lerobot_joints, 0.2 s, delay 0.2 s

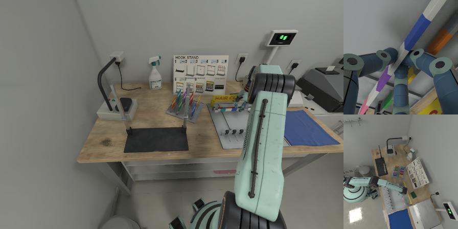R joints 57 50 57 8 67 -31, 341 -550 52, 1 0 -100, 88 -48 1, 0, tips 0 -12 146, 5 4 145, -5 4 145. Torso joints 256. Base. Camera 43 167 627, 60 -37 -71, -52 -85 0
{"j1.pos": 57.3, "j2.pos": 50.3, "j3.pos": 57.5, "j4.pos": 8.3, "j5.pos": 67.3, "j6.pos": -31.3, "grip.pos": 0, "thumb_x.pos": 0.0, "thumb_y.pos": -12.1, "thumb_z.pos": 145.6, "index_x.pos": 4.7, "index_y.pos": 3.6, "index_z.pos": 145.4, "middle_x.pos": -5.2, "middle_y.pos": 3.7, "middle_z.pos": 145.0, "t1.pos": 255.7, "forward.pos": 0.0, "left.pos": 0.0, "turn_left.pos": 0.0}

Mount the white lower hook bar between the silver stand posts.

{"j1.pos": 53.9, "j2.pos": 39.8, "j3.pos": 67.5, "j4.pos": 8.0, "j5.pos": 67.3, "j6.pos": -27.7, "grip.pos": 22, "thumb_x.pos": 0.0, "thumb_y.pos": 13.7, "thumb_z.pos": 128.6, "index_x.pos": -25.3, "index_y.pos": -14.9, "index_z.pos": 116.5, "middle_x.pos": 24.7, "middle_y.pos": -13.7, "middle_z.pos": 117.0, "t1.pos": 255.7, "forward.pos": 0.1, "left.pos": -0.2, "turn_left.pos": 0.0}
